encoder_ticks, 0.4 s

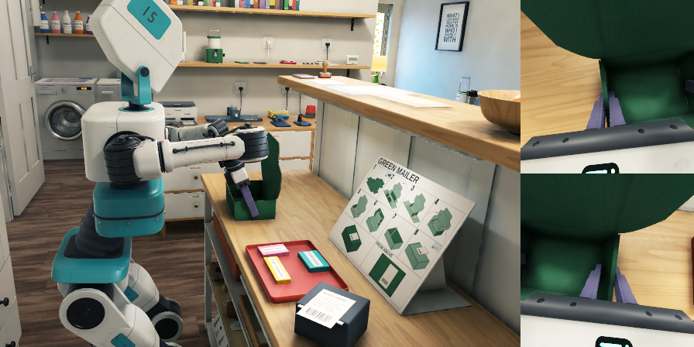R joints 96 0 -102 99 72 -82 103, 433 73 830, 38 0 -93, -2 -100 -1, 29. L joints 39 63 -40 130 -123 92 -128, 437 279 831, 39 -1 -92, -2 -100 0, 9. Torso joints 279. Base. Camera 131 -1316 1400, 22 93 -29, 98 -22 3
3143,2046,892,3177,2871,1120,3225,29,2495,2760,1596,3531,650,3095,592,9,279,0,0,2048

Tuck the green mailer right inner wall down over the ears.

3141,2059,887,3188,2865,1121,3224,0,2495,2758,1594,3528,650,3096,588,0,278,0,0,2048
